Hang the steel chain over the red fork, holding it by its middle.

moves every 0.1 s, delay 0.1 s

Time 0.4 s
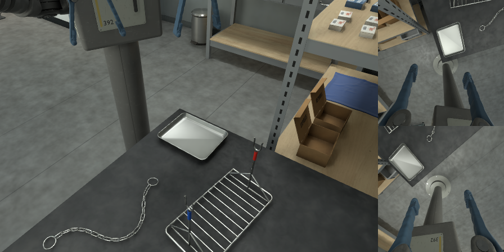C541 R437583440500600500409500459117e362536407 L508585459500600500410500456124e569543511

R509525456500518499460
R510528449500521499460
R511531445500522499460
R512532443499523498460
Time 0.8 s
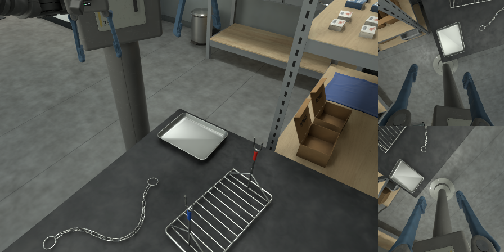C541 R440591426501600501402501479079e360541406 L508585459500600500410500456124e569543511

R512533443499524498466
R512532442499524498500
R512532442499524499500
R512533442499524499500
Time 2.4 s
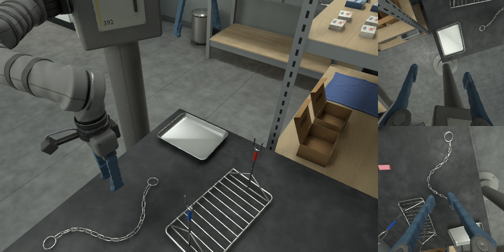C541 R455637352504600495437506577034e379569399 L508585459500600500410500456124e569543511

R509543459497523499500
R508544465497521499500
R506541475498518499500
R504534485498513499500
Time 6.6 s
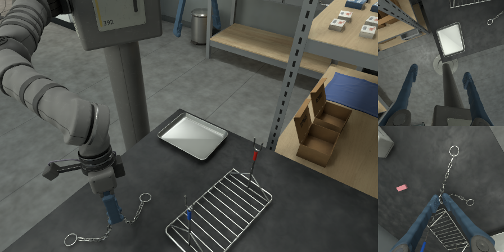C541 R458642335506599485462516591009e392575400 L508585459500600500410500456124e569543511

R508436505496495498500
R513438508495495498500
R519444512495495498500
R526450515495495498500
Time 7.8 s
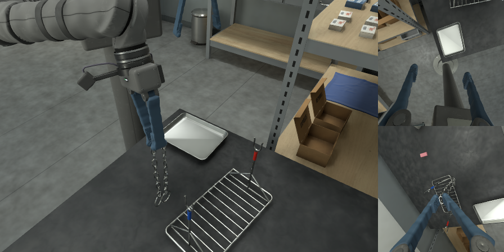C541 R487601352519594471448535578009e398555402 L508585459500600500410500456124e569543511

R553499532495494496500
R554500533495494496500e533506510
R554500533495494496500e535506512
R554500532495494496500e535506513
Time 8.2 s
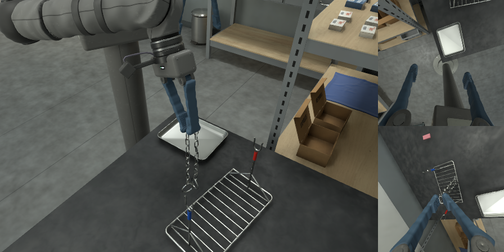C541 R505600363525591467445541572009e409555405 L508585459500600500410500456124e569543511

R552499532495494496500e535505515
R550499530496494496500
R546500528496495496500
R540500524496496496500
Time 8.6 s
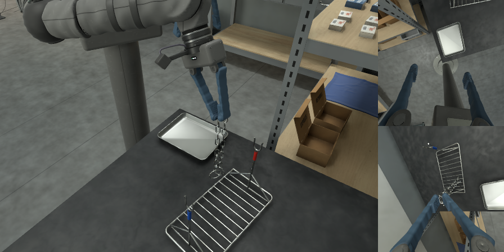C541 R522600374531588464442547566009e421557410 L508585459500600500410500456124e569543511

R533499520497496497500
R527499516498497497500
R520499512498497498500
R514500509
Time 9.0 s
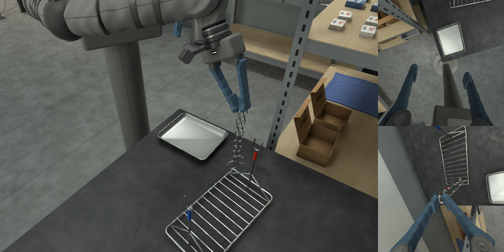C541 R534600381536586463440551562009e429558415 L508585459500600500410500456124e569543511

R508500505
hold
hold
hold
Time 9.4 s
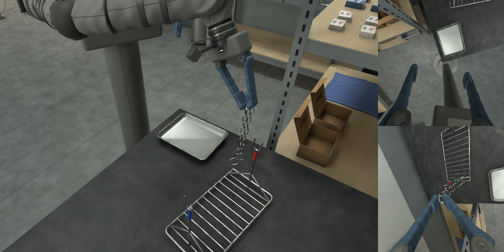C541 R538600383537585462440553560009e432558417 L508585459500600500410500456124e569543511

hold
hold
hold
hold
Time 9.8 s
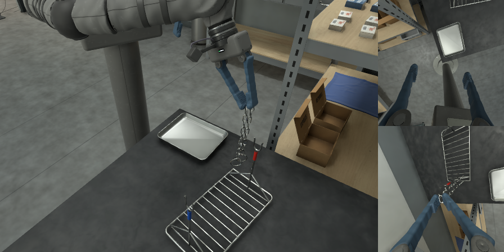C541 R538600383537585462440553560009e432558417 L508585459500600500410500456124e569543511

hold
hold
hold
hold
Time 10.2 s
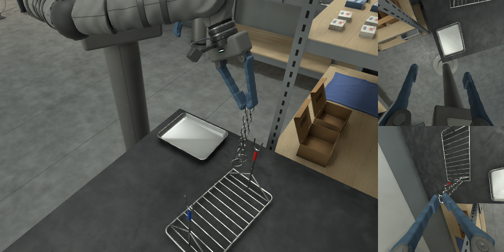C541 R538600383537585462440553560009e432558417 L508585459500600500410500456124e569543511

hold
hold
hold
R504500496
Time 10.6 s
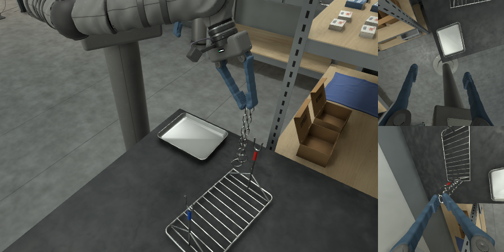C541 R538600383537585462440553560009e432558417 L508585459500600500410500456124e569543511

R509501492
R515502487
R518503484
R518507482
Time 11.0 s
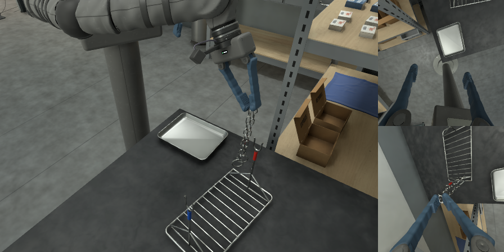C541 R540601381537585463440552560009e435558419 L508585459500600500410500456124e569543511

R517513483
R511523489
R505531495
R500535498
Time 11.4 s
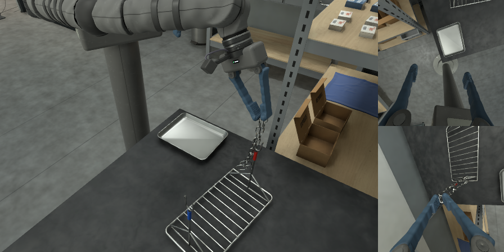C541 R546604376537585463440552560009e443560426 L508585459500600500410500456124e569543511

R498533499
R494525495
R490516491
R488510489
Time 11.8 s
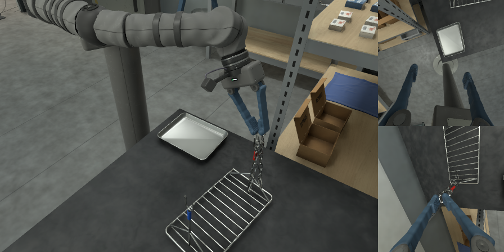C541 R546615375537585462440553560009e442566424 L508585459500600500410500456124e569543511

R489510490
R493514494
R496518497
R499520498
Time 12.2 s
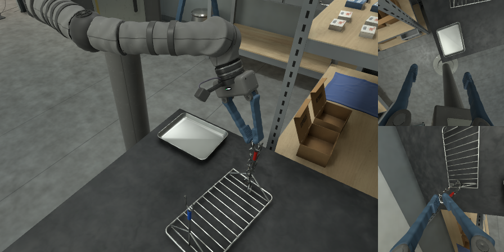C541 R542619372537585462440553560009e438569421 L508585459500600500410500456124e569543511

R500520499
R500518500
R500516501
R500510500
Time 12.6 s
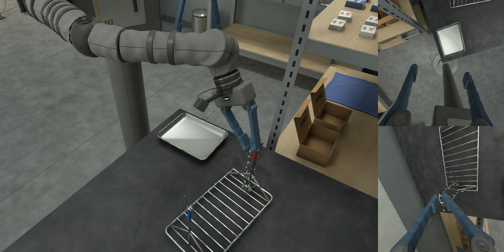C541 R542626371537585462440553560009e438572421 L508585459500600500410500456124e569543511

hold
hold
hold
hold
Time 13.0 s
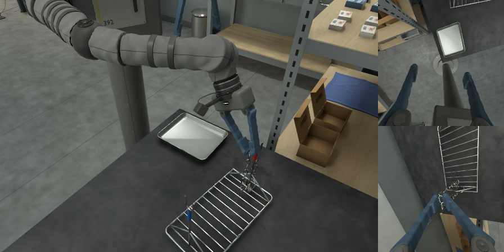C541 R542628371537585462440553560009e438574421 L508585459500600500410500456124e569543511

hold
hold
hold
hold
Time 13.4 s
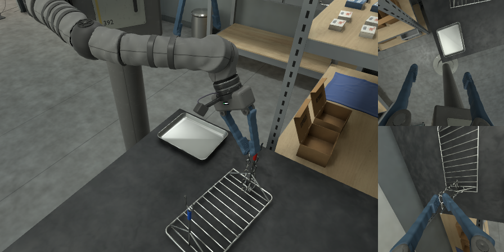C541 R542628371537585462440553560009e438574421 L508585459500600500410500456124e569543511

hold
hold
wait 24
R500500500500500500525
hold
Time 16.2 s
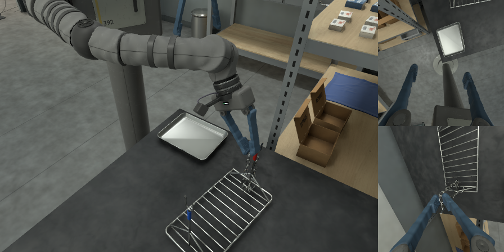C541 R542628371537585462440553560009e438574421 L508585459500600500410500456124e569543511

hold
hold
hold
hold
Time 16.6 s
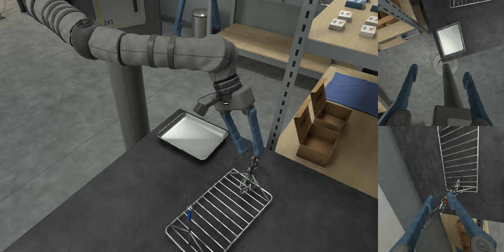C541 R542628371537585462440553560034e438574421 L508585459500600500410500456124e569543511

hold
hold
hold
hold
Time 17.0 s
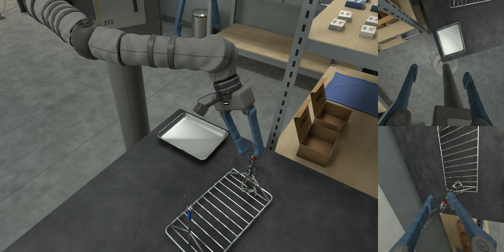C541 R542628371537585462440553560034e438574421 L508585459500600500410500456124e569543511

R499493500e499500499
R499485499
R497474497
R496464497
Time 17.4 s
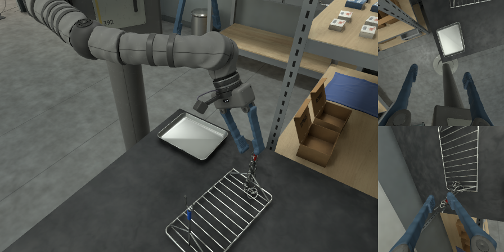C541 R542625371537585462440553560034e438573421 L508585459500600500410500456124e569543511

R493458499
R489454502
R483455506
R479456509
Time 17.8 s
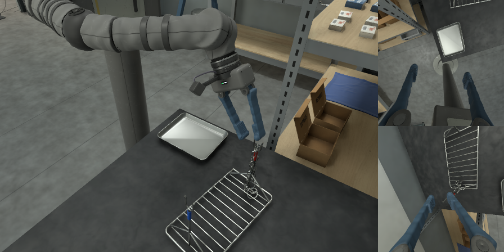C541 R539612371537585462440553560034e435566419 L508585459500600500410500456124e569543511

R477458511
R477461511
R481468509
R486477507
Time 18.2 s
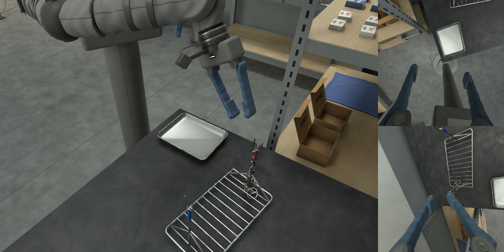C541 R532598374538585462440553560034e427558414 L508585459500600500410500456124e569544511

R492487504
hold
R499498501
hold
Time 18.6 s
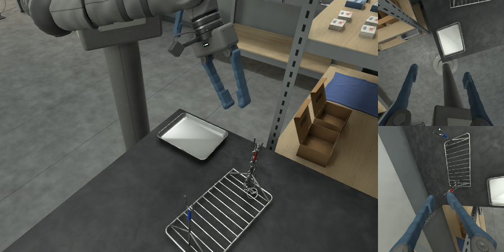C541 R529593376537585462440553560034e423554412 L508585459500600500410500456124e569543511

hold
R500500500
hold
hold
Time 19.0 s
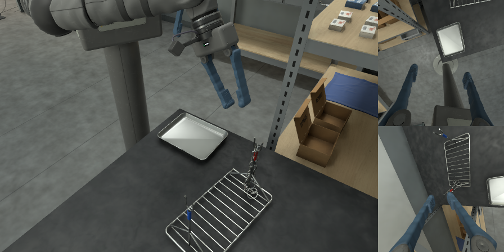C541 R529593376537585462440553560034e424554412 L508585459500600500410500456124e569543511

hold
hold
hold
hold
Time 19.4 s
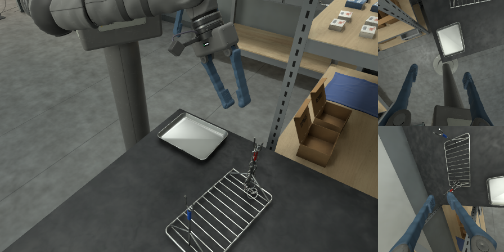C541 R529593376537585462440553560034e424554412 L508585459500600500410500456124e569543511

done
